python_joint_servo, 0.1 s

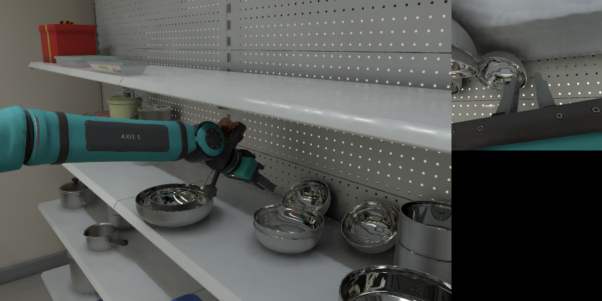R joints -5 -15 116 -21 29 15, 672 18 84, 79 -10 -60, 1 99 -15, 26. Camera 25 -695 430, 57 78 -26, 81 -59 0
arm.servo_j([-0.092, -0.267, 2.021, -0.363, 0.500, 0.268])
arm.gripper.move(0.026)

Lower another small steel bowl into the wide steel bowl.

arm.servo_j([-0.091, -0.258, 2.022, -0.391, 0.485, 0.286])
